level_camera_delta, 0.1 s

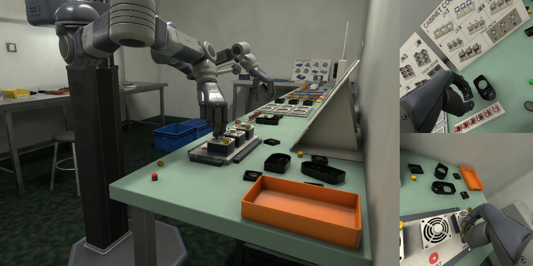R 49 199 765, 0 100 0, 25 0 -97, 7, tips 15 35 123, 24 57 125, 6 58 125, -10 42 56, -22 42 51. L 273 169 1209, 0 100 0, -88 0 47, 22, tips 16 -28 125, 24 -65 125, 6 -65 125, -10 -40 66, -22 -40 59. Base. Camera 267, 0 26 97, 100 0 0

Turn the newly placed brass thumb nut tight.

R500499499500500500501t500499500i500501500m500502500r500500500l501500500 L500500500500500500499t500500500i500500500m500500500r500500499l501500499 B500500500
